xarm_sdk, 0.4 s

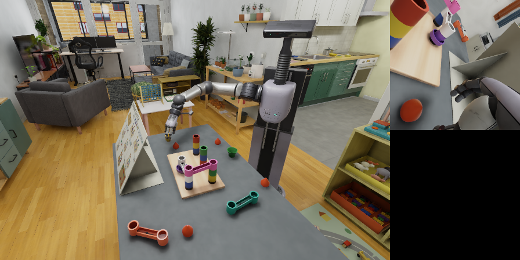R 474 -467 92, 7 -13 -99, 97 23 4, 52, tips 13 7 104, 20 72 105, 5 71 105, -8 33 55. Base. Camera 1173 123 636, -74 -46 -49, -52 85 0
arm.set_servo_cartesian([474.2, -467.0, 91.9, 177.7, 8.4, 103.1])
arm.set_gripper_position(547)
arm.move_thumb(12.7, 7.1, 104.3)
arm.move_index(20.0, 71.7, 105.2)
arm.move_middle(5.1, 71.4, 105.1)
arm.move_ring(-8.2, 33.5, 55.4)
base.move(0.0, 0.0, 0.0)

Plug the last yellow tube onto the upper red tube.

arm.set_servo_cartesian([431.2, -540.7, 64.7, 179.8, 0.2, 94.1])
arm.move_thumb(12.2, 6.9, 104.3)
arm.move_index(20.3, 71.5, 104.8)
arm.move_middle(5.1, 72.0, 104.7)
arm.move_ring(-8.2, 33.5, 55.5)
